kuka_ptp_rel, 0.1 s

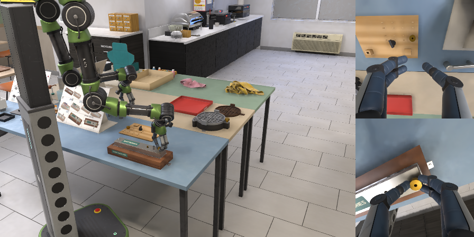R joints 31 -2 84 33 -104 57, 383 -332 92, 0 0 -100, 7 -100 0, 16, tips 0 -17 145, 12 15 146, -12 17 145. L joints -17 4 90 -35 -111 -62, 466 169 166, 8 -1 -100, -31 95 -4, 30, tips 0 24 145, 12 -23 147, -12 -23 147. Torso joints 817. Base. Camera -406 -1579 902, 54 74 -40, 80 -60 -2

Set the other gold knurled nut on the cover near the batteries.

R: GRIP(1.6)
L: PTP_REL {A1 -0.71, A2 0.94, A3 -4.56, A4 1.09, A5 1.56, A6 2.71}
L: GRIP(30.5)
